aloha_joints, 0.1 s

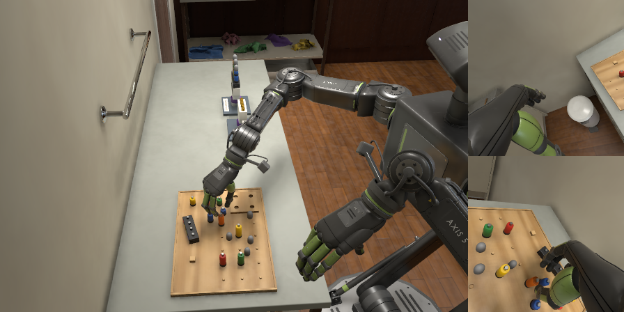R joints 86 51 -95 97 66 -50 34, 562 -206 86, 1 -1 -100, 93 37 0, 31, tips 15 24 124, 24 70 125, 7 70 125, -10 40 66, -21 39 60. L joints 100 54 -62 114 78 -101 55, 456 224 336, 0 0 -100, -100 0 0, 96, tips 15 12 123, 21 -106 124, 4 -106 125, -13 -107 122, -28 -104 102. Torso joints 340. Base. Camera 758 646 949, -21 -76 -61, -96 28 -1
[1.738, 0.936, -1.078, 1.991, 1.354, -1.770, 0.964, 1.00, 0.015, 0.012, 0.123, 0.021, -0.106, 0.124, 0.004, -0.106, 0.125, -0.013, -0.107, 0.122, -0.028, -0.104, 0.102, 1.500, 0.891, -1.651, 1.702, 1.153, -0.878, 0.586, 0.32, 0.015, 0.024, 0.124, 0.024, 0.070, 0.125, 0.007, 0.070, 0.125, -0.010, 0.040, 0.066, -0.021, 0.039, 0.060, 0.340, 0.000, 0.000, 0.000]

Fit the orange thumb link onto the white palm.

[1.738, 0.936, -1.078, 1.991, 1.353, -1.769, 0.964, 1.00, 0.015, 0.012, 0.123, 0.021, -0.106, 0.124, 0.004, -0.106, 0.125, -0.013, -0.107, 0.122, -0.028, -0.104, 0.102, 1.477, 0.887, -1.655, 1.690, 1.135, -0.857, 0.588, 0.32, 0.015, 0.024, 0.124, 0.024, 0.070, 0.125, 0.007, 0.070, 0.125, -0.010, 0.041, 0.066, -0.021, 0.039, 0.060, 0.340, 0.000, 0.000, 0.000]
